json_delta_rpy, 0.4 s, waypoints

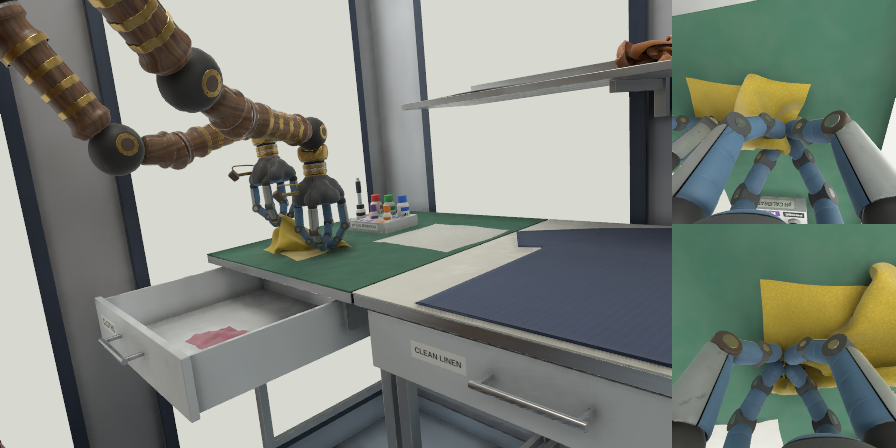R 739 106 818, 0 -3 -100, 81 59 -2, 12, tips 0 -17 172, 13 0 170, 0 14 170, -13 -1 170. L 718 265 874, 0 -12 -99, -63 77 -9, 5, tips 0 14 174, 12 2 173, -1 -10 173, -9 1 172. Base. Camera 1 -883 1083, 61 77 -17, 77 -63 -11

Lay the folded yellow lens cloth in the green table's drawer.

{"right": {"position": {"x": -0.1, "y": 2.9, "z": 0.3}, "rotation": {"roll": 0.0, "pitch": 0.0, "yaw": 0.5}, "grip": 0.07, "thumb": {"thumb_x": 0.0, "thumb_y": 1.4, "thumb_z": 1.2}, "index": {"index_x": -1.9, "index_y": -0.5, "index_z": 0.9}, "middle": {"middle_x": -0.3, "middle_y": -2.4, "middle_z": 0.7}, "ring": {"ring_x": 2.4, "ring_y": 0.6, "ring_z": 0.7}}, "left": {"position": {"x": -0.2, "y": 0.1, "z": 0.1}, "grip": 0.00, "thumb": {"thumb_x": 0.0, "thumb_y": -12.6, "thumb_z": -8.1}, "index": {"index_x": -20.2, "index_y": -2.2, "index_z": -13.7}, "middle": {"middle_x": 0.9, "middle_y": 19.8, "middle_z": -13.4}, "ring": {"ring_x": 17.8, "ring_y": -1.1, "ring_z": -12.2}}, "base": {"forward": 0.4, "left": 0.3, "turn_left": 0.0}}
